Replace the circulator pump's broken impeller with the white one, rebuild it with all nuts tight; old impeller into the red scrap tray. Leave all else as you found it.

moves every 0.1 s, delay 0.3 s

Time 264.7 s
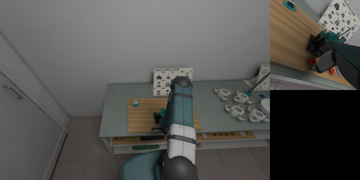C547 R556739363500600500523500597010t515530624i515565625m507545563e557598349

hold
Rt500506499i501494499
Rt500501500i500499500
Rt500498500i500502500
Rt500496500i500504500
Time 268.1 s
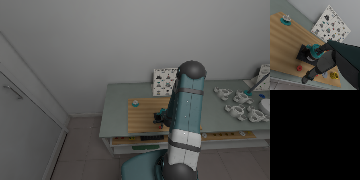C547 R556710362500600500523500597096t515489623i523602626m506600626e554569336

R501489501t500501500
R502481505
R505474512
R510473522500501500500
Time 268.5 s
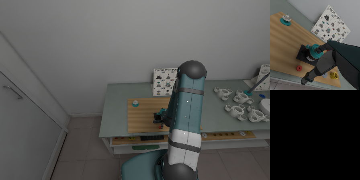C547 R556709362500600500523500597096t516489623i524602625m507606626e554568336

R514481534500502500500
R517491540
R517497540500501500500
R515499534500501500500
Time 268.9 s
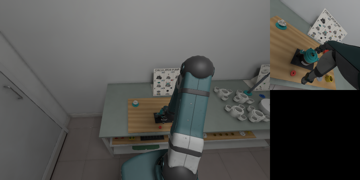C547 R559698370500600500524500597096t516489623i524604625m507606626e553559329

R511500524
R507499515501501500500
hold
R501500501
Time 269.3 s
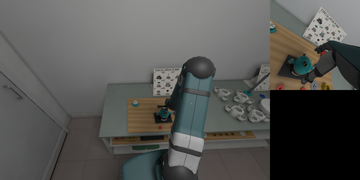C547 R566697385500600499526501597096t516489623i524604625m507606626e554560329

hold
hold
R501510500
R501521499
R500530500
